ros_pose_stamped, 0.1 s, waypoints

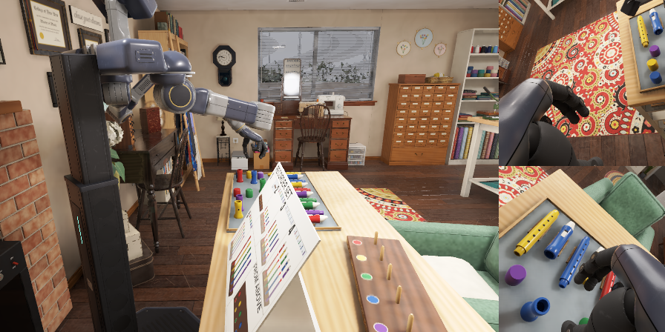R 556 -75 145, 0 0 -100, 76 -65 0, 45, tips 15 17 124, 24 78 125, 6 78 125, -10 40 65, -21 39 59. L 443 251 331, 0 0 -100, -94 34 0, 49, tips 15 -15 124, 24 -79 125, 6 -79 125, -10 -40 66, -22 -39 59. Base. Camera -403 -1007 496, 68 68 -29, 71 -71 -1
right_pose: {position: {x: 0.5556, y: -0.0746, z: 0.1452}, orientation: {x: 0.909, y: 0.418, z: -0.001, w: 0.001}}
right_gripper: {position: 0.0452}
right_thumb: {thumb_x: 0.0152, thumb_y: 0.0174, thumb_z: 0.1240}
right_index: {index_x: 0.0238, index_y: 0.0775, index_z: 0.1249}
right_middle: {middle_x: 0.0060, middle_y: 0.0778, middle_z: 0.1249}
right_ring: {ring_x: -0.0098, ring_y: 0.0399, ring_z: 0.0653}
right_little: {little_x: -0.0210, little_y: 0.0389, little_z: 0.0593}
left_pose: {position: {x: 0.4427, y: 0.2511, z: 0.3310}, orientation: {x: -0.574, y: 0.819, z: 0.000, w: 0.001}}
left_gripper: {position: 0.0495}
left_thumb: {thumb_x: 0.0151, thumb_y: -0.0148, thumb_z: 0.1242}
left_index: {index_x: 0.0236, index_y: -0.0794, index_z: 0.1254}
left_middle: {middle_x: 0.0061, middle_y: -0.0791, middle_z: 0.1252}
left_ring: {ring_x: -0.0100, ring_y: -0.0400, ring_z: 0.0661}
left_little: {little_x: -0.0216, little_y: -0.0387, little_z: 0.0592}
base: {forward: 0.0000, left: 0.0000, turn_left: 0.000}

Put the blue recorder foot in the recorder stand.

right_pose: {position: {x: 0.5650, y: -0.0671, z: 0.1032}, orientation: {x: 0.930, y: 0.367, z: 0.000, w: 0.003}}
right_gripper: {position: 0.0478}
right_thumb: {thumb_x: 0.0152, thumb_y: 0.0154, thumb_z: 0.1240}
right_index: {index_x: 0.0238, index_y: 0.0785, index_z: 0.1249}
right_middle: {middle_x: 0.0060, middle_y: 0.0788, middle_z: 0.1249}
right_ring: {ring_x: -0.0098, ring_y: 0.0399, ring_z: 0.0654}
right_little: {little_x: -0.0210, little_y: 0.0389, little_z: 0.0603}
left_pose: {position: {x: 0.4425, y: 0.2513, z: 0.3311}, orientation: {x: -0.575, y: 0.818, z: 0.002, w: 0.000}}
left_gripper: {position: 0.0489}
left_thumb: {thumb_x: 0.0153, thumb_y: -0.0145, thumb_z: 0.1242}
left_index: {index_x: 0.0236, index_y: -0.0798, index_z: 0.1254}
left_middle: {middle_x: 0.0068, middle_y: -0.0792, middle_z: 0.1251}
left_ring: {ring_x: -0.0093, ring_y: -0.0402, ring_z: 0.0658}
left_little: {little_x: -0.0214, little_y: -0.0386, little_z: 0.0591}
base: {forward: 0.0003, left: 0.0003, turn_left: 0.000}
